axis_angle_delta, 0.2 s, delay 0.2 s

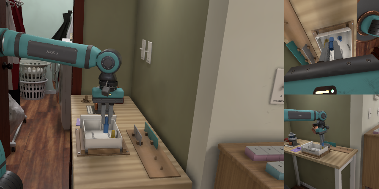R 385 -256 125, 0 -1 -100, -92 39 0, 12. Camera -148 -1137 500, 60 76 -25, 80 -60 9

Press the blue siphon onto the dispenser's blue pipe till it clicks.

position: -1.9 4.2 -2.4; rotation: 1.00 0.05 -0.02 0.4; gripper: 0.0
